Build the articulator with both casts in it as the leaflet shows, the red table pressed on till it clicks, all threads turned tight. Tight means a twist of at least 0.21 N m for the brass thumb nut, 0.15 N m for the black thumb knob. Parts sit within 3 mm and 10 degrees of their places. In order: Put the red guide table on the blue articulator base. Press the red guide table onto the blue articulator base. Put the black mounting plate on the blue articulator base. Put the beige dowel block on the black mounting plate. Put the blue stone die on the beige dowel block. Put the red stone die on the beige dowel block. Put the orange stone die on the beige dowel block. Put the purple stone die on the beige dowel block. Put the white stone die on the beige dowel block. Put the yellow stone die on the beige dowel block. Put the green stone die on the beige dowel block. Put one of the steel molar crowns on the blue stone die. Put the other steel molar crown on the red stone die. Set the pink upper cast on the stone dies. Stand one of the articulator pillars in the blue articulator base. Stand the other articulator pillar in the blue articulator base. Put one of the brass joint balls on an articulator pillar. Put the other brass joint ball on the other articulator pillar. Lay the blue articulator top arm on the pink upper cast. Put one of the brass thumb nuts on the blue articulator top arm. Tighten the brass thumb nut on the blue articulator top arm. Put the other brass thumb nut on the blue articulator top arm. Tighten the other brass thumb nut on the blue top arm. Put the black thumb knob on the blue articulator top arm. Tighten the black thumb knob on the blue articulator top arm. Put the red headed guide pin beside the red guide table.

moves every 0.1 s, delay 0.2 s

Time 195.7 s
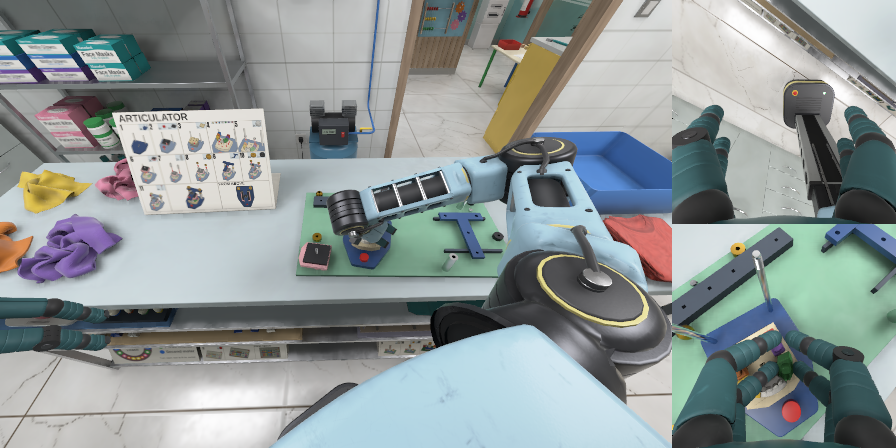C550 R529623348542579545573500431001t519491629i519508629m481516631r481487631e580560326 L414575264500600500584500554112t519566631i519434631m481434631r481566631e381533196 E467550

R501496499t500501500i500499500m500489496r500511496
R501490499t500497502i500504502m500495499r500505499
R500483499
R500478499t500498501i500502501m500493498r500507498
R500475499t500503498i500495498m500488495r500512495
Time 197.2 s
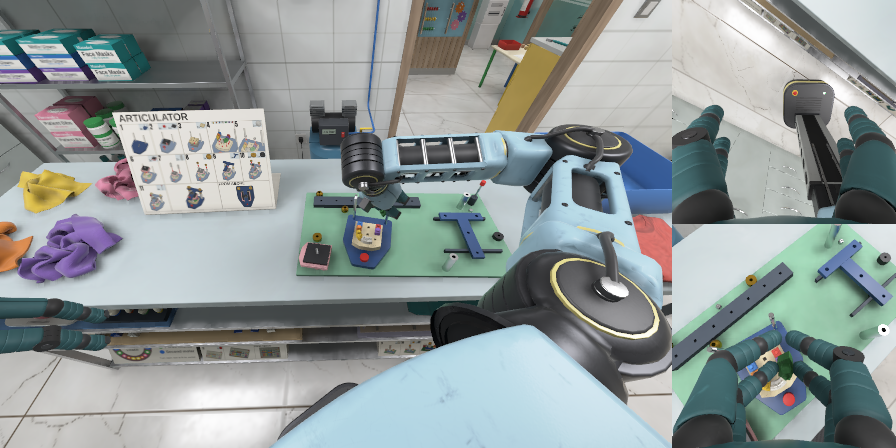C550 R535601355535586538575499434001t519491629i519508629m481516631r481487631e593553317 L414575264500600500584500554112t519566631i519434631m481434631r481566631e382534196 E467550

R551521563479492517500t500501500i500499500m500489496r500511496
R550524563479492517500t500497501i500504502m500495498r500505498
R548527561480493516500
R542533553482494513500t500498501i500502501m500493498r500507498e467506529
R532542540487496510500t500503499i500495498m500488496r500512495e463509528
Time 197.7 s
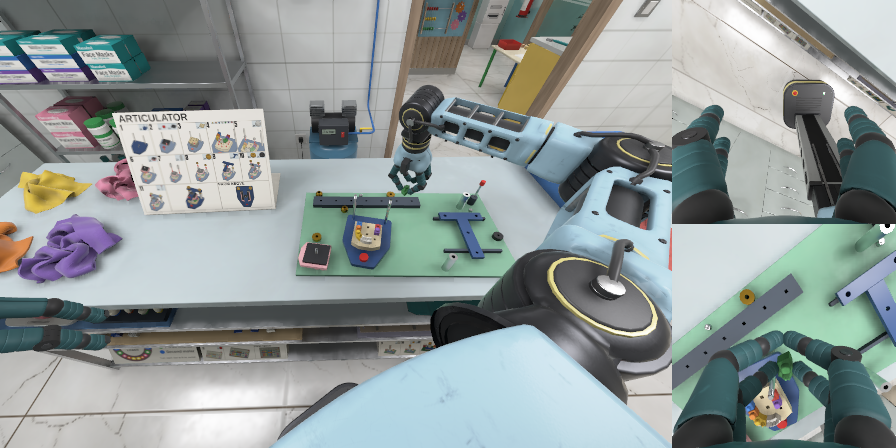C550 R555609381509599509582498442000t519492629i519508629m481516631r481487631e594554315 L414575264500600500584500554112t519566631i519434631m481434631r481566631e381534196 E467550

R520544525493497506500t500505498i500493497m500486495r500514494
R510538512r500514494
R504526503500499500500
R501514499t500497501i500504501m500495498r500506498
Rr500505498
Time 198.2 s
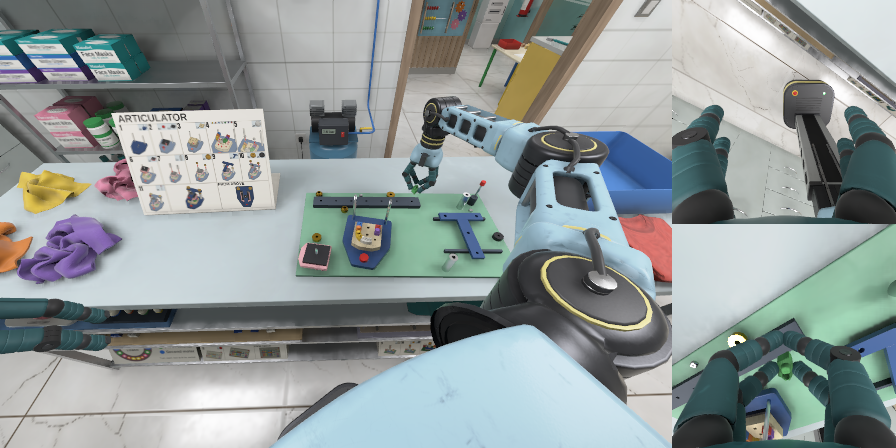C550 R566626394496600493585499447000t519493629i519506628m481515631r481487631e583558324 L414575264500600500584500554112t519566631i519434631m481434631r481566631e381534195 E467550

hold
R500500499t500501500i500498500m500490497r500510497
Rt500505498i500493497m500486495r500514494
hold
hold
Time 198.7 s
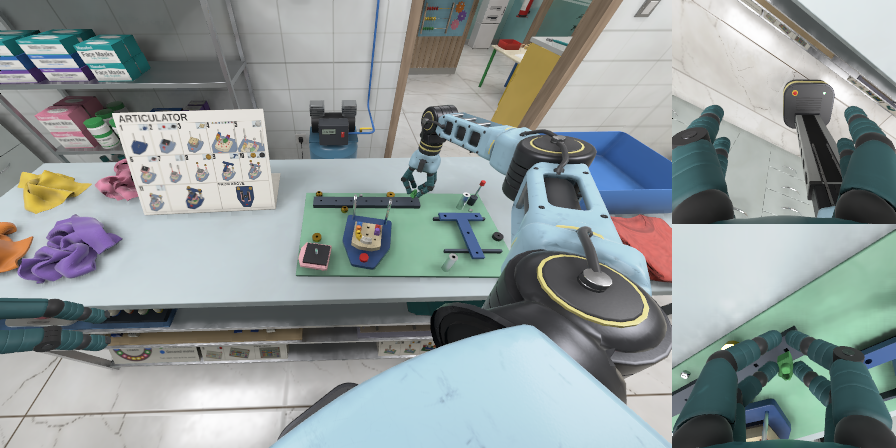C550 R566629394497600493585499447001t519491629i519508629m481516631r481487631e582558324 L414575264500600500584500554112t519566631i519434631m481434631r481566631e381534196 E467550

Rt500498501i500503501m500493498r500507498
Rt500497501i500504501m500495498r500505498
Ri500504501
Ri500501501m500493498r500507498
Rt500503499i500495498m500488496r500512495
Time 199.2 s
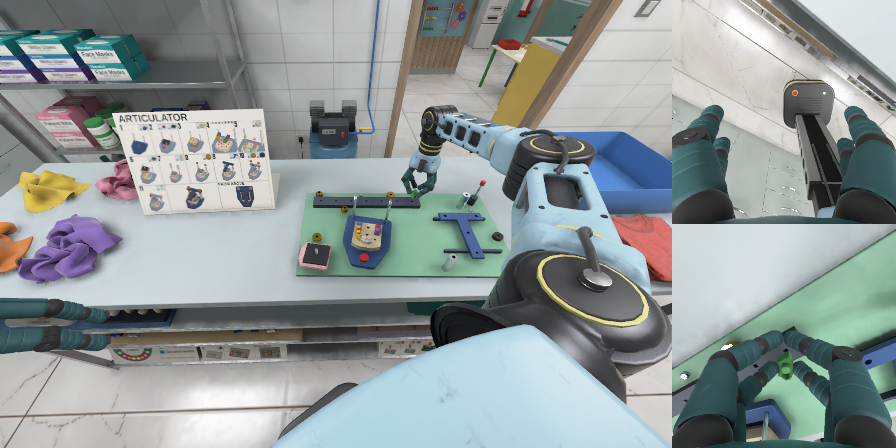C550 R566629394497600493585499447003t519490630i519509629m481516631r481487631e582558324 L414575264500600500584500554112t519566631i519434631m481434631r481566631e381534196 E467550

Rt500505498i500492497m500486495r500514494
hold
Rt500502499i500497499m500487495r500513495
Rt500497501i500504502m500495498r500505498
hold
Rt500498501m500494498r500506498
Rt500502499i500497499m500489496r500511496
Rt500505498i500493497m500486495r500514494
hold
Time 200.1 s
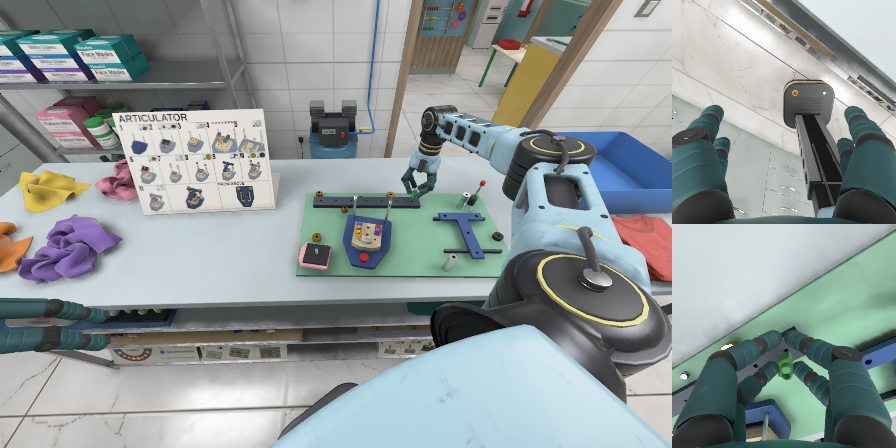C550 R566629394497600493585499447002t519491630i519509629m481516631r481487631e582558324 L414575264500600500584500554112t519566631i519434631m481434631r481566631e381534196 E467550

Rm500486495
Rt500499501i500502501m500492498r500508498
Rt500497501i500504501m500495498r500505498
Rt500497501
Rt500499500i500500499m500491497r500509497
R500501498501500500500t500504498i500494497m500486495r500514494
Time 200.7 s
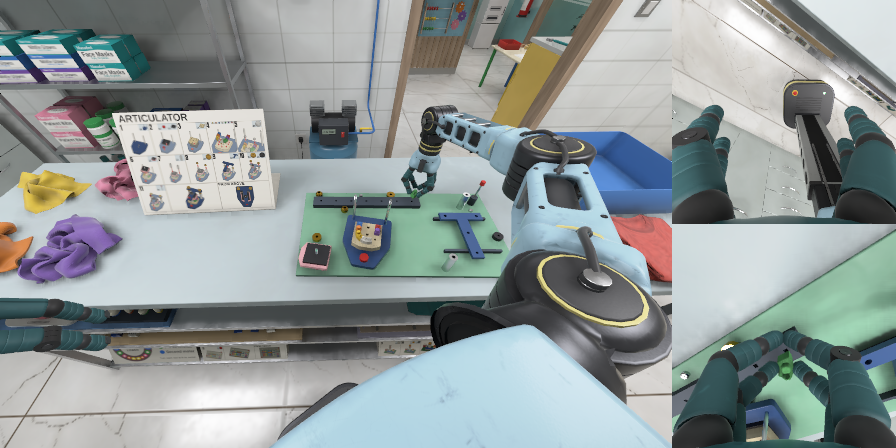C550 R566629394497600493585499447001t519491629i519508629m481516631r481487631e582558324 L414575264500600500584500554112t519566631i519434631m481434631r481566631e381534196 E467550

R500505498503501499500t500505498i500493497
R500507498503501499500m500486495
R499507498
R499505498t500497501i500504502m500495498r500505498
R499504498501500500500
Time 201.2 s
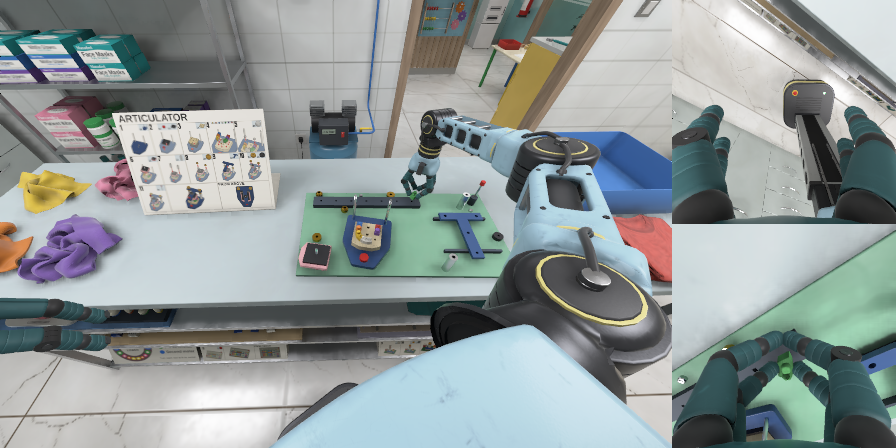C550 R566631394498600496584499446000t519493628i519506627m481516631r481487631e584559323 L414575264500600500584500554112t519566631i519434631m481434631r481566631e381534196 E467550

R500502499
Rt500502500i500498499m500489497r500511496
Rt500505498i500493497m500486495r500514494
hold
hold
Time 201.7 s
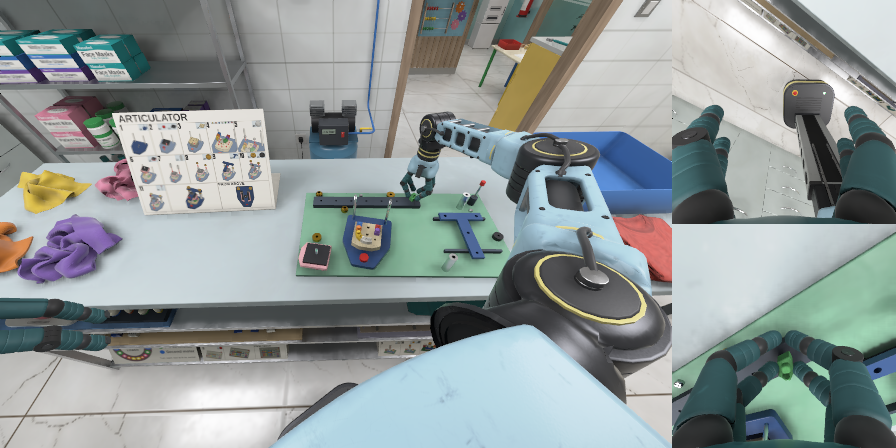C550 R566632394498600496584500446000t519492629i519507628m481516631r481487631e584559323 L414575264500600500584500554112t519566631i519434631m481434631r481566631e381534196 E467550

Rt500498501i500502501m500492497r500508497
Rt500497501i500504501m500495498r500505498
Rt500497501
Rt500500501i500501500m500492497r500508497
Rt500504499i500495498m500487496r500513495
Rt500505498i500493497m500486495r500514494
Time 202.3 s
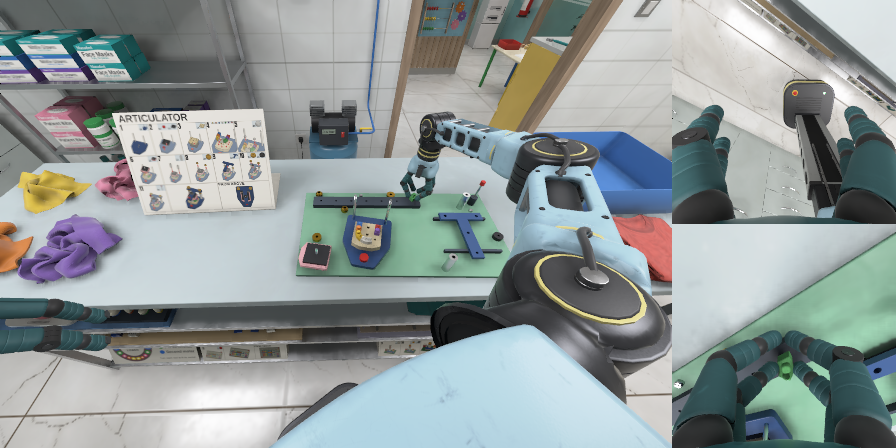C550 R566632394498600496584500446003t519490630i519509629m481516631r481487631e584559323 L414575264500600500584500554112t519566631i519434631m481434631r481566631e381534196 E467550

hold
Rt500501499i500497499m500488495r500512495
R500500498t500497501i500504502m500495498r500505498
R500502498
R500504498m500494498r500506498
R500505499t500502499i500497499m500489496r500511496
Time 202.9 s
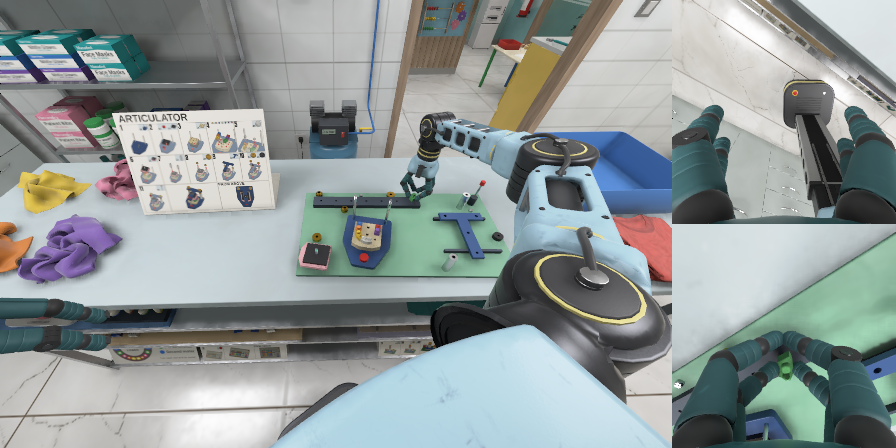C550 R566633394498600496584500446000t519492629i519507628m481516631r481487631e584559323 L414575264500600500584500554112t519566631i519434631m481434631r481566631e381534196 E467550

R500504499t500505498i500493497m500486495r500514494
hold
Rt500503499m500486495
Rt500498501i500502501m500492498r500508498
Rt500497501i500504501m500495498r500505498
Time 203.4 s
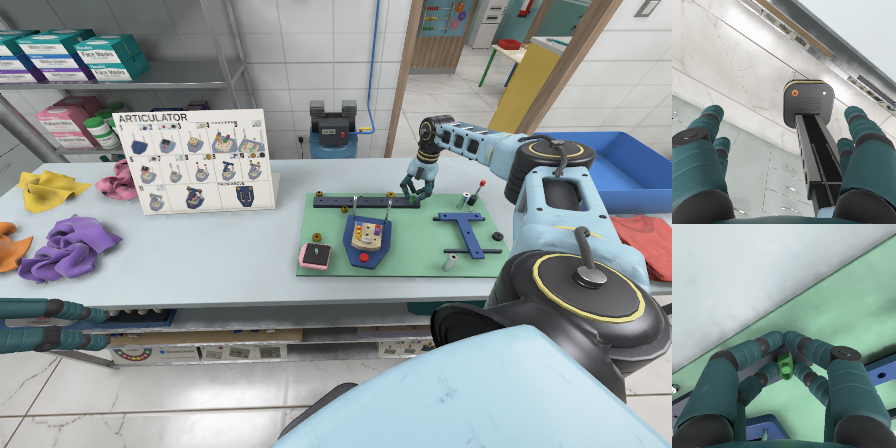C550 R566634394498600496584500446000t519493628i519506628m481516631r481487631e583560323 L414576264500600500584500554112t519566631i519434631m481434631r481566631e381534196 E467550

R499499499t500497501
Rt500501500i500499500m500491497r500509497
Rt500504499i500494498m500486495r500513495
Rt500505498i500493497r500514494
R499499499m500486495
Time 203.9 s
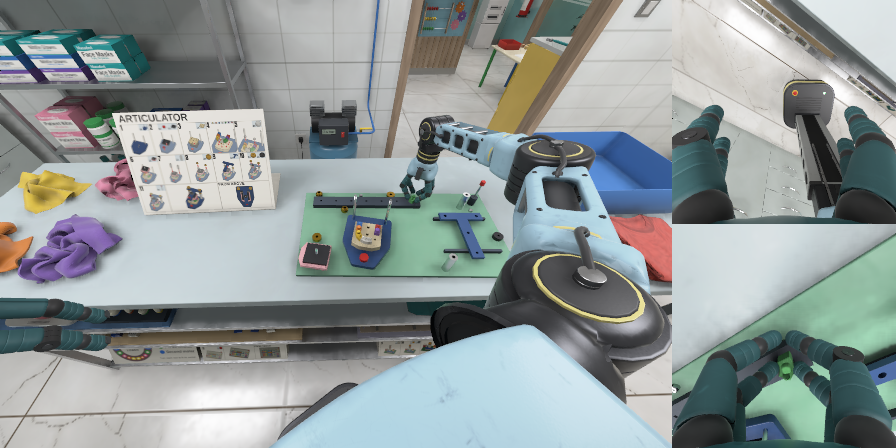C550 R566634394498600496584500446001t519491629i519508629m481516631r481487631e583560323 L414575264500600500584500554112t519566631i519434631m481434631r481566631e381534196 E467550

Rt500498500i500501500m500492497r500507497
Rt500497501i500504501m500494498r500505498
hold
Rt500500501i500500501m500491497r500508497
Rt500504499i500494498m500486495r500513495
Rt500505498i500493497r500514494
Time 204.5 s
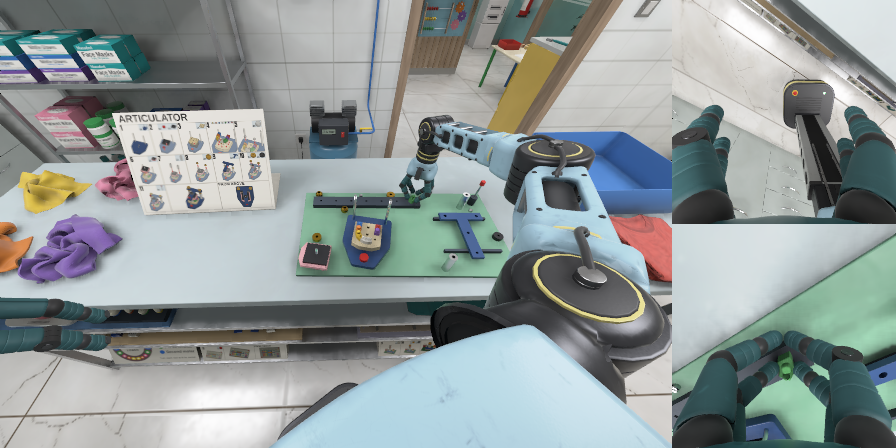C550 R566634394498600496584500446002t519491630i519509629m481516631r481487631e583560324 L414575264500600500584500554112t519566631i519434631m481434631r481566631e381534196 E467550

Rm500486495
Rt500502499i500497498m500487495r500512495
Rt500496501i500503501m500493498r500505498
Rt500488502i500512503m500502500r500495500
Rt500485502i500516503m500506500r500490500
Rm500507500r500490500
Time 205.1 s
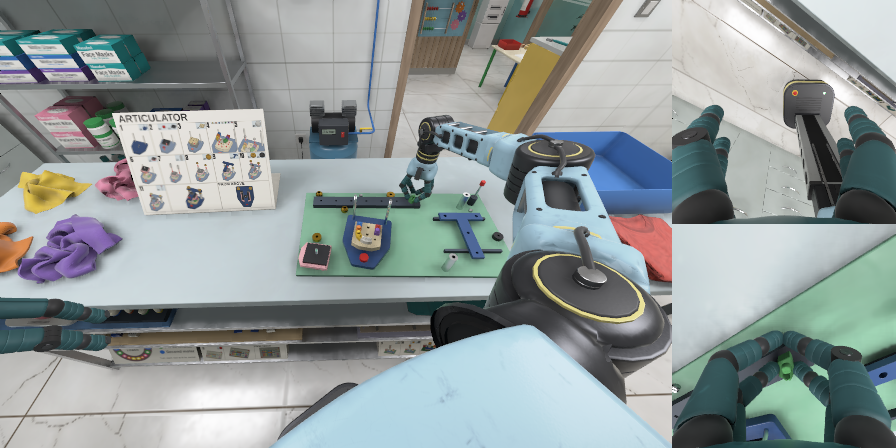C550 R566634394498600496584500446003t519489630i519508629m481516631r481486631e583560324 L414575264500600500584500554112t519566631i519434631m481434631r481566631e381534196 E467550

Rr500493500
Rm500502500r500497500
hold
hold
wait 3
R500496498
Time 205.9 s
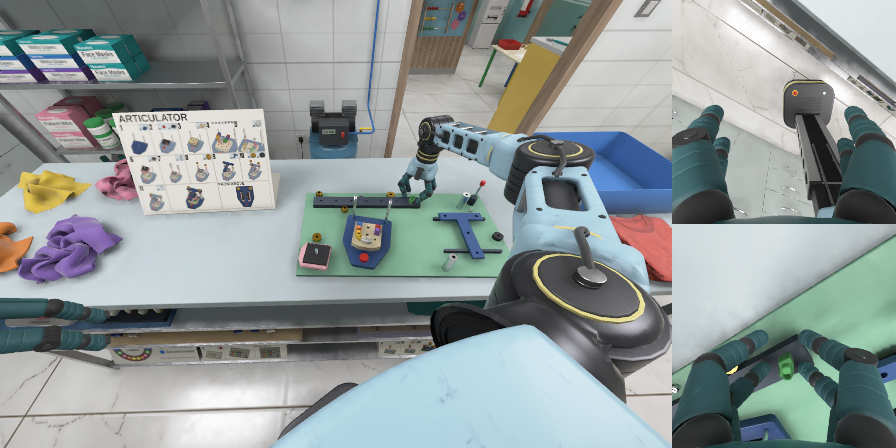C550 R566634394498600496584500446028t519478631i519522631m481522631r481477631e583560323 L414575264500600500584500554112t519566631i519434631m481434631r481566631e381534196 E467550

R500489498
R498483495498500502500
R494480488492499505500
R490482481487498508500
R489486479485498509500
R490490482487498508500
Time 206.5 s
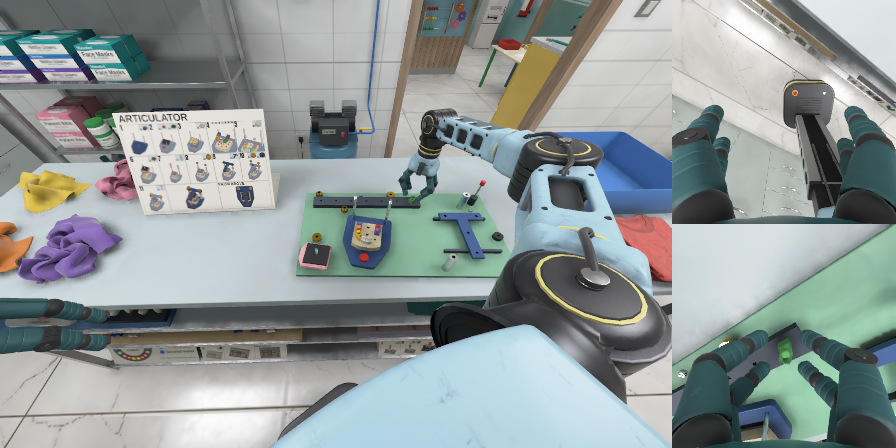C550 R564629391493599489585500447028t519477631i519522631m481522631r481477631e584558323 L414575264500600500584500554112t519566631i519434631m481434631r481566631e381534196 E467550

hold
R497497494
hold
hold
hold
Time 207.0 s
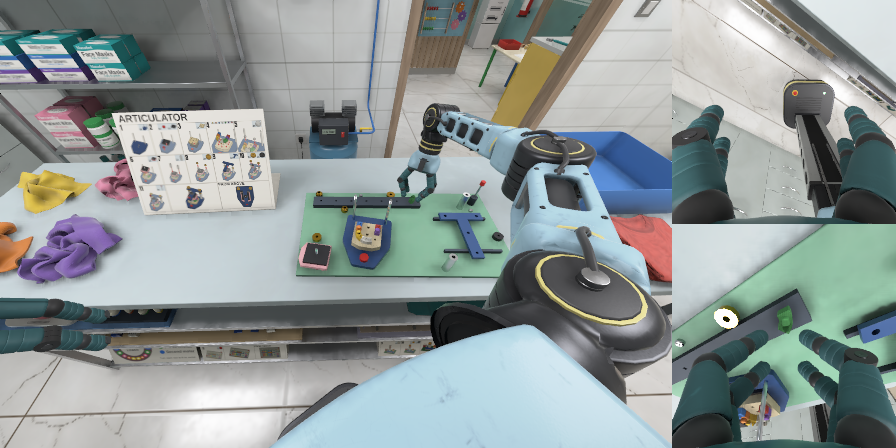C550 R561626386486597478586500448028t519477631i519522631m481522631r481477631e582559324 L414575264500600500584500554112t519566631i519434631m481434631r481566631e381534196 E467550

hold
hold
hold
R500500498
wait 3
R500505499500501500500
R500511499
R500516499
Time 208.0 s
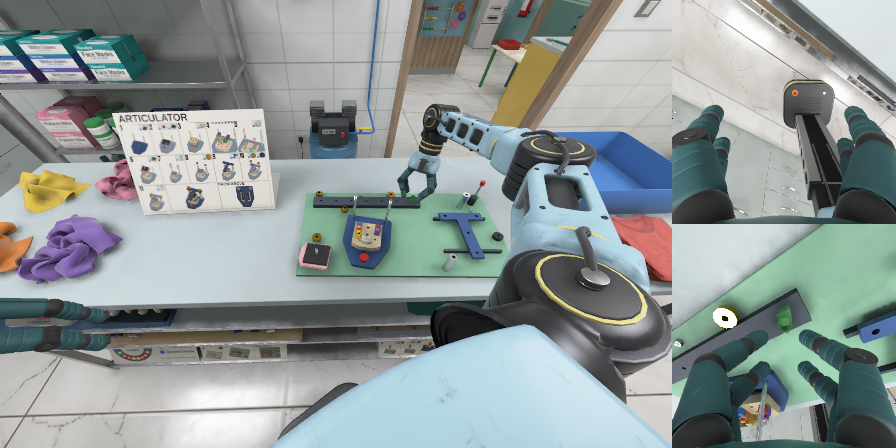C550 R562627386486597478586500448028t519477631i519522631m481522631r481477631e582559324 L414575264500600500584500554112t519566631i519434631m481434631r481566631e381534196 E467550

R500517498
R500511498
hold
hold
R500499499
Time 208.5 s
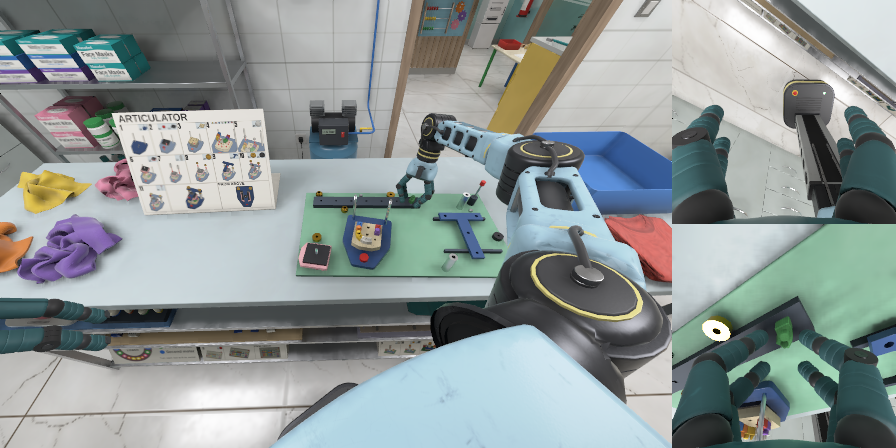C550 R562633386486597478585500448028t519477631i519522631m481522631r481477631e581561325 L414575264500600500584500554112t519566631i519434631m481434631r481566631e381534196 E467550

hold
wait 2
Rt500505500i500496500m500495500r500505500
hold
Rt500505500i500496500m500495500
Rt500505500i500496500m500495500r500505500
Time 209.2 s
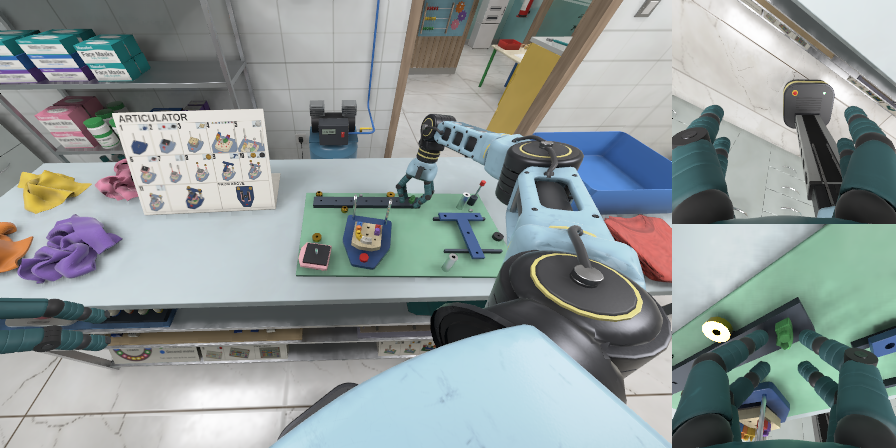C550 R562633386486597478585500448025t519480631i519521631m481521631r481479631e581561325 L414575264500600500584500554112t519566631i519434631m481434631r481566631e381534196 E467550

Rt500505500i500496500m500495500r500505500
Rt500505500i500496500m500495500
Rt500503500i500498500m500495500r500505500
Rt500499500i500501500m500496500r500505500
Rt500503498i500494498m500496498r500504498
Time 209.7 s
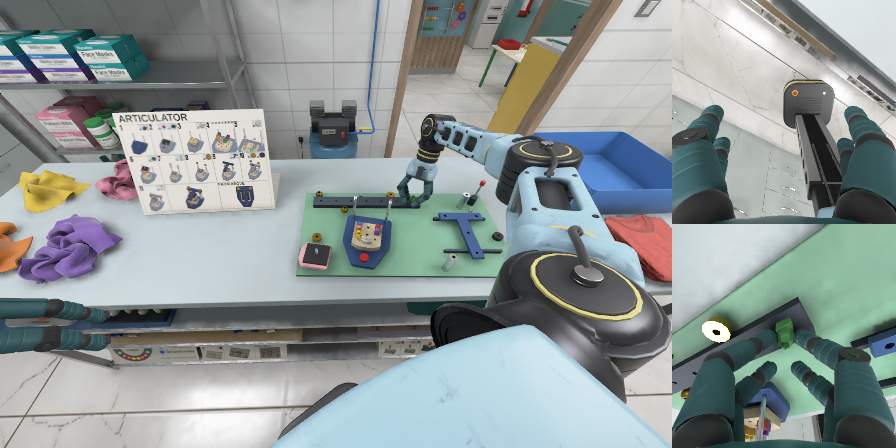C550 R562633386486597478585500448015t519486631i519517631m481514631r481486631e581561325 L414575264500600500584500554112t519566631i519434631m481434631r481566631e381534196 E467550

Rt500507497i500489496m500492496r500507496
Rt500510496i500486495m500490495r500510495
Rr500508496
Rt500508497i500487495r500506498
hold
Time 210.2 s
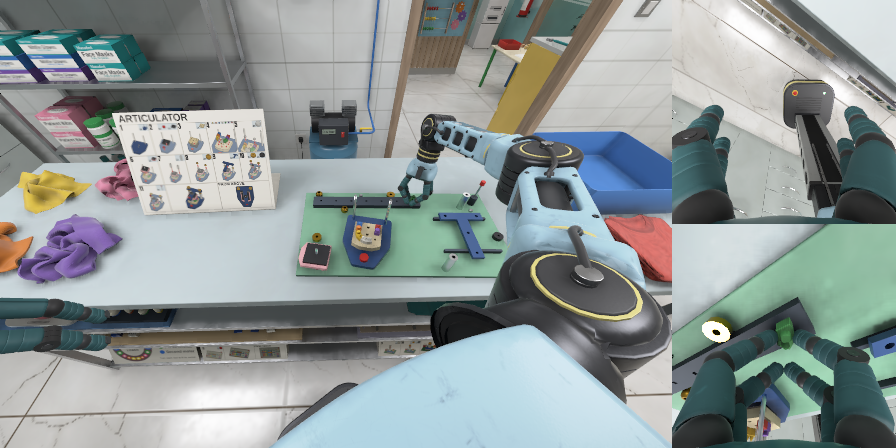C550 R562633386486597478585500448013t519487630i519516631m481506628r481493628e581561325 L414575264500600500584500554112t519566631i519434631m481434631r481566631e381534196 E467550

hold
R500492498
R500485498
R500476498
R500471499
R499467498
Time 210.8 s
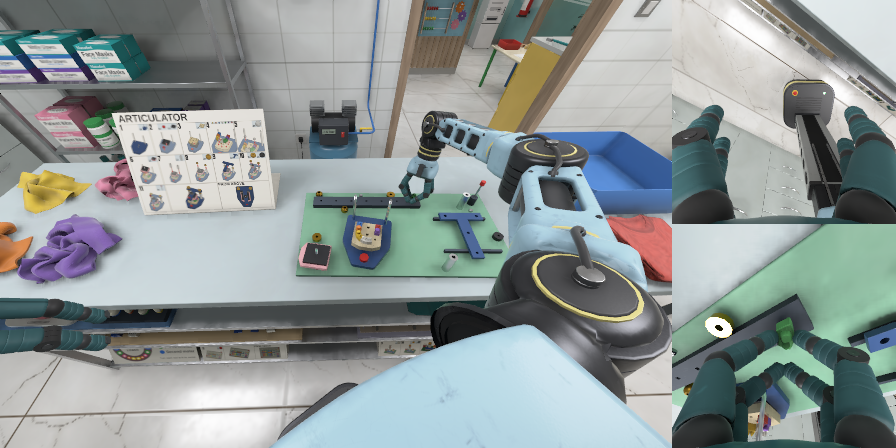C550 R562629386486597478585500448012t519487630i519516631m481506628r481494628e582560324 L414575264500600500584500554112t519566631i519434631m481434631r481566631e381534196 E467550

R498466497
R494464492499501500500
R490463486499502500500
R479466474499503499500
R470471463499504499500
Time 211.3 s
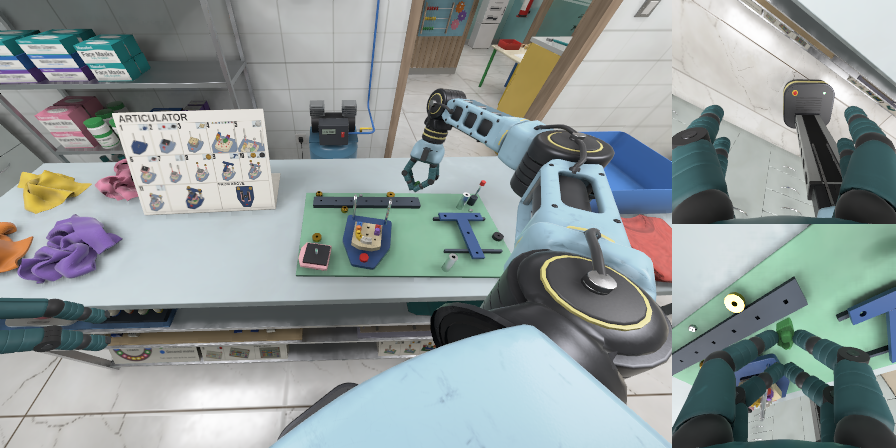C550 R560614384486597478585500447012t519487630i519516631m481506628r481494628e586555322 L414576264500600500584500554112t519566631i519434631m481434631r481566631e381533196 E467550

R462477454499505499500
R458482449498506499500
R456485446498506499500
R455486446497507499500
R455487446497507499500
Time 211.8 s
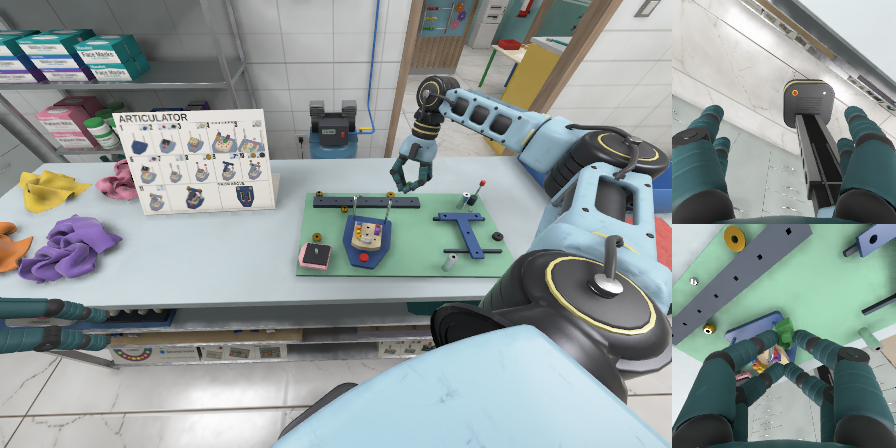C550 R544605367487597479580498441012t519487630i519516631m481506628r481494628e595553315 L414575264500600500584500554112t519566631i519434631m481434631r481566631e381534196 E467550

R456491447497507499500
R461506453498505500500
R469523462498504500500
R481538475
R490544487
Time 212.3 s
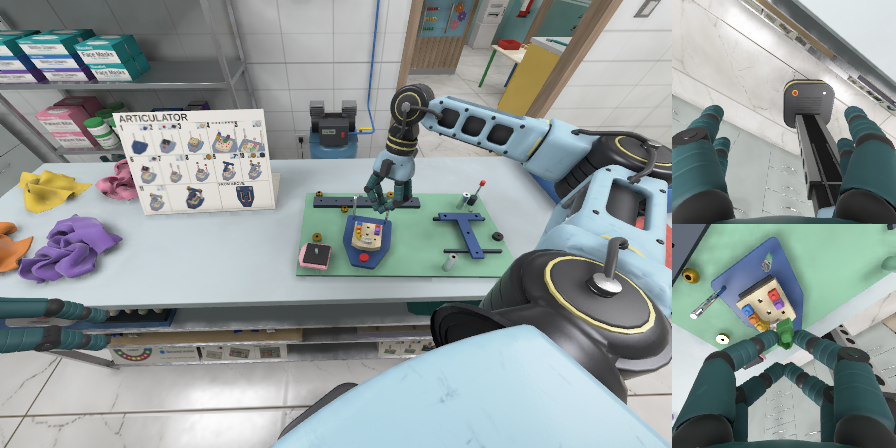C550 R527604347487597479575495434012t519487630i519516631m481506628r481494628e596553314 L414576264500600500584500554112t519566631i519434631m481434631r481566631e381534196 E467550

R497540495
R500530498
R501517498
R500508498
hold
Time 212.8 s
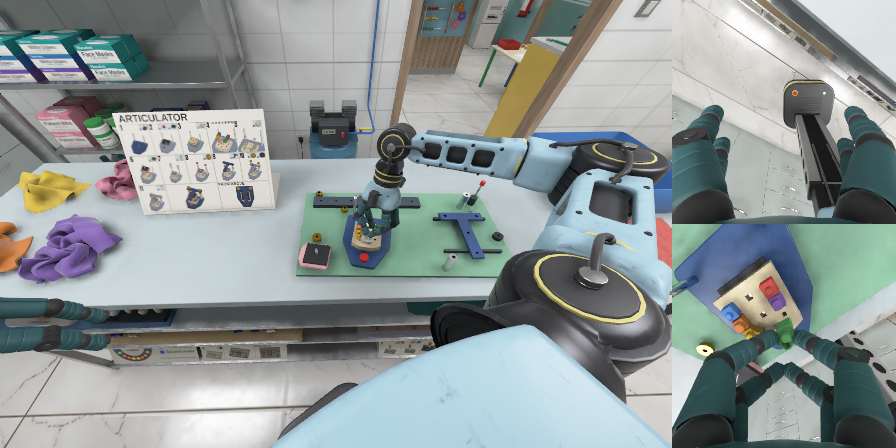C550 R524619344487596477574494433012t519487630i519516631m481506628r481494628e595556314 L414576264500600500584500554112t519566631i519434631m481434631r481566631e381534196 E467550

hold
Rt500507498i500486495
hold
R501500499
R501501499502499500500
R501503498
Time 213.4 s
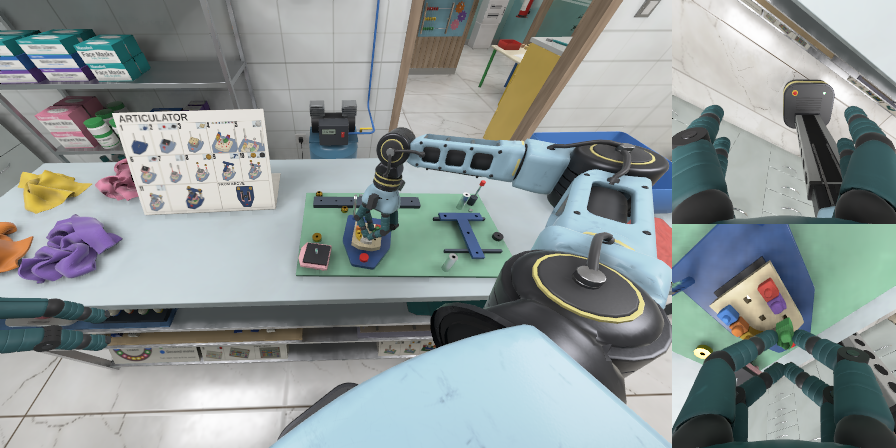C550 R524620344486596477574495433012t519487631i519515631m481506628r481494628e595556314 L414576264500600500584500554112t519566631i519434631m481434631r481566631e381534196 E467550

R501504498
R501504498
R501504499
R500504499
R499504499
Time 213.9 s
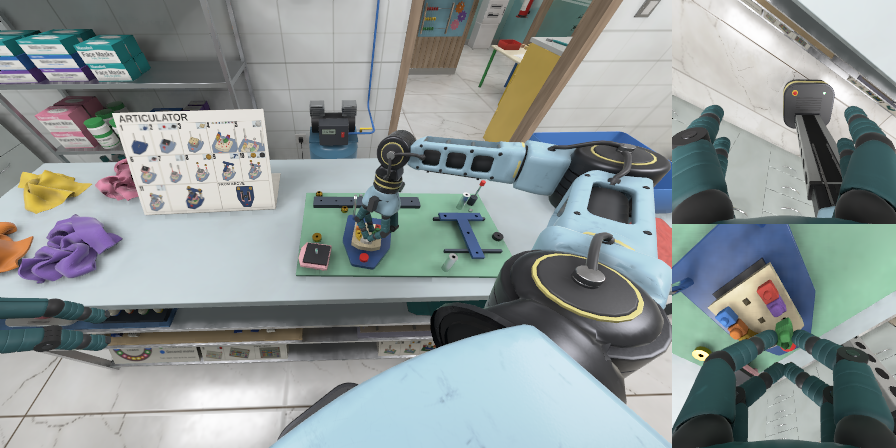C550 R525622344487597479575496434012t519486631i519515631m481506628r481494628e595556314 L414576264500600500584500554112t519566631i519434631m481434631r481566631e381534196 E467550

hold
hold
R500500499
hold
hold
R500501500
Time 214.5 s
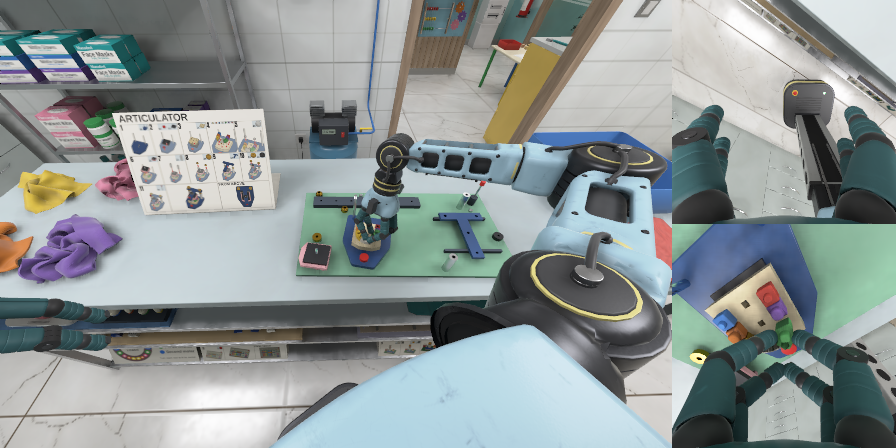C550 R524623344487597479575496434012t519486631i519515631m481506628r481494628e595556314 L414576264500600500584500554112t519566631i519434631m481434631r481566631e381534196 E467550

R500502500
R500503499
R500503499
hold
hold
hold
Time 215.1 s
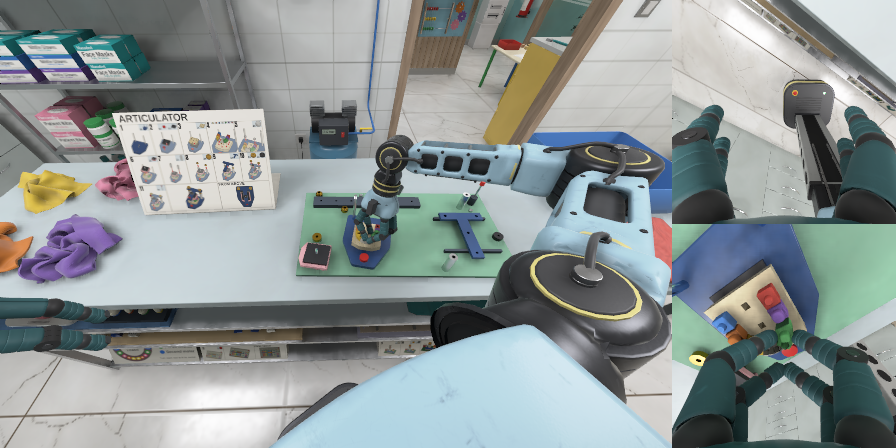C550 R524624344487597479575496434012t519486631i519515631m481506628r481494628e595556315 L414576264500600500584500554112t519566631i519434631m481434631r481566631e381534196 E467550

R501501499
R501504499
R500505499
R500505499
R500503499
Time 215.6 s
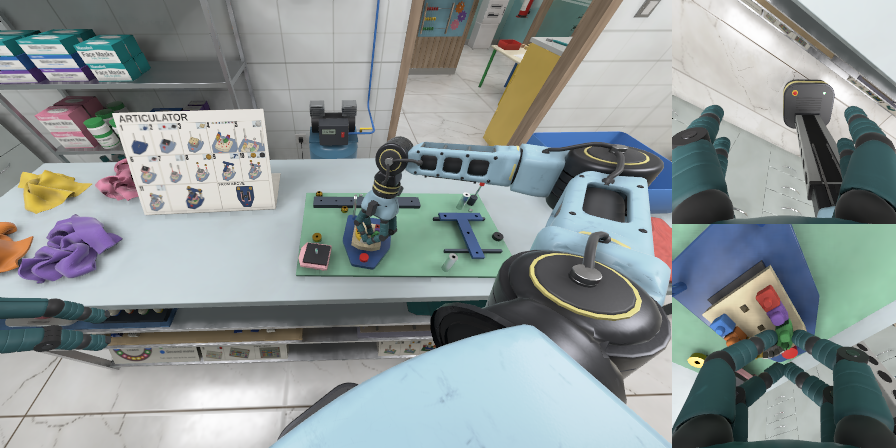C550 R524626344487597479575496434012t519486631i519515631m481506628r481494628e595557315 L414576264500600500584500554112t519566631i519434631m481434631r481566631e381534196 E467550

hold
hold
R500500499
hold
hold
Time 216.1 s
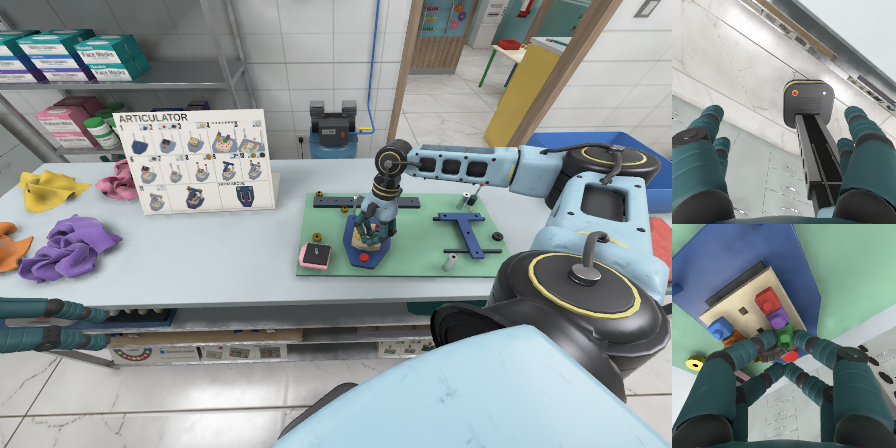C550 R524626344487597479575496434012t519487631i519515631m481506628r481494628e595557315 L414576264500600500584500554112t519566631i519434631m481434631r481566631e381534196 E467550

hold
Rt500506497i500490496m500496498r500504498
Rt500502499i500497499m500499499r500501499
Rt500499500i500501500m500501500r500499500
Rt500497500i500503500m500503500r500497500
Rt500495500i500504500m500505500r500495500
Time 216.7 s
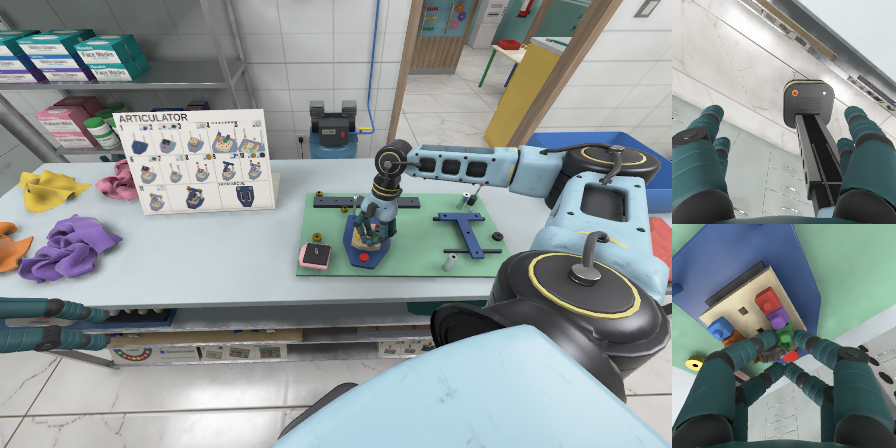C550 R524626344487597479575496434014t519486631i519516631m481507628r481493628e595557315 L414576264500600500584500554112t519566631i519434631m481434631r481566631e381534196 E467550

Rm500504500
hold
Ri500499500m500505501r500495501
Ri500499500m500506502r500494502
R500494499m500506502r500494502
R501488499m500505502
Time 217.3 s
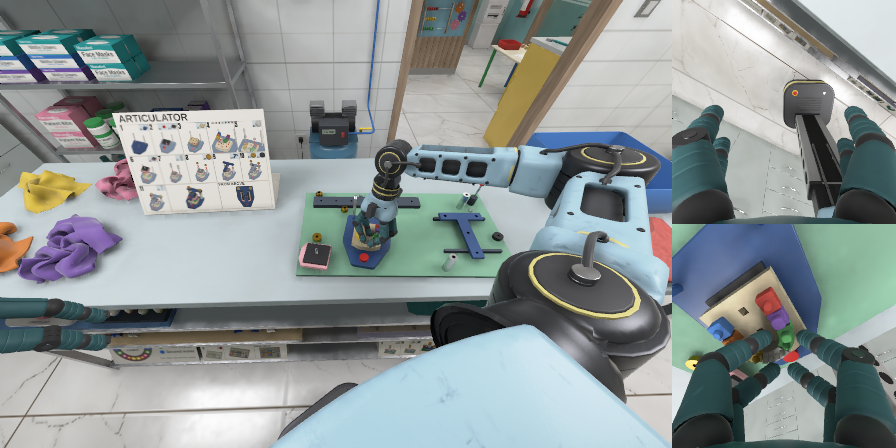C550 R524627344487597479575496434022t519481631i519520631m481513629r481487629e595557315 L414576264500600500584500554112t519566631i519434631m481434631r481566631e381534196 E467550

R500484499r500497501
R500484499
R500489499
R500494499
hold
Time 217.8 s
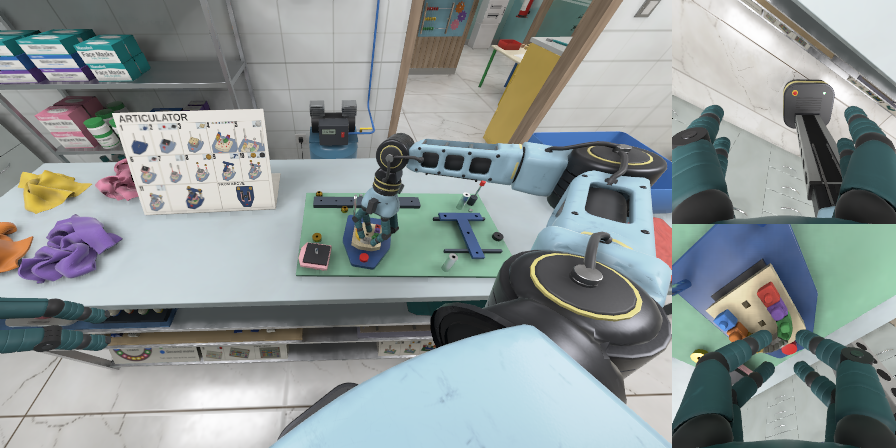C550 R524622344487597479575496434022t519481631i519519631m481518631r481482631e595556314 L414576264500600500584500554112t519566631i519434631m481434631r481566631e381534196 E467550

hold
hold
R500495499
R500491499
R500491499
hold
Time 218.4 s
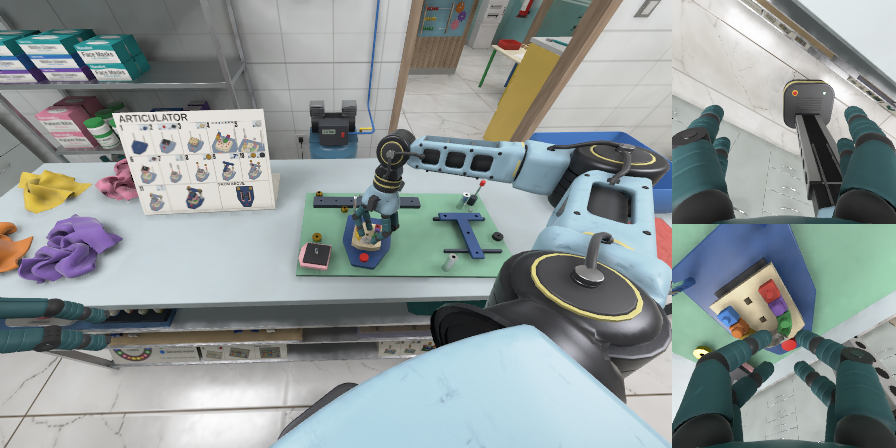C550 R524620344487597479575496434022t519481631i519519631m481518631r481481631e595556314 L414576264500600500584500554112t519566631i519434631m481434631r481566631e381534196 E467550

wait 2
Rm500501500
Rt500493502i500507502m500507502r500493502
Rt500478504i500522504m500523504r500478504
Rt500466503i500538502m500538502r500464503
Rt500461499i500541499m500541499r500460499
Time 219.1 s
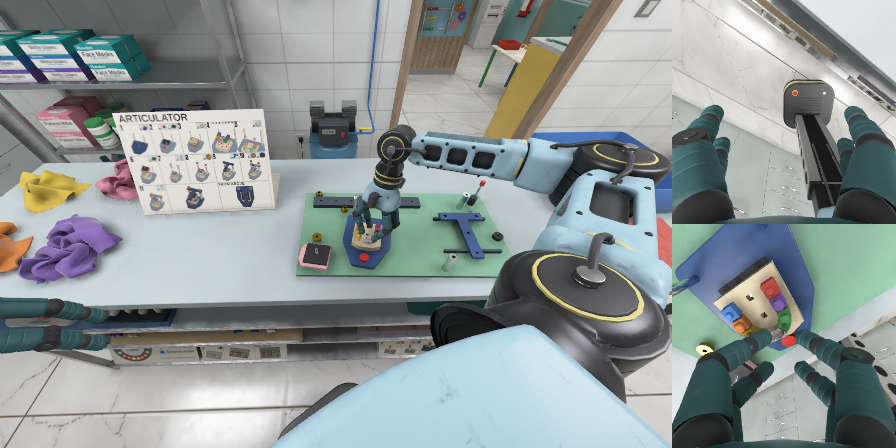C550 R524618344487597479575496434027t519478632i519521632m481521632r481479632e595555314 L414576264500600500584500554112t519566631i519434631m481434631r481566631e381534196 E467550

Rt500472496i500530496m500530496r500469496
Rr500482496
hold
Ri500503499
R501498499t500505500i500494500m500495500r500506500
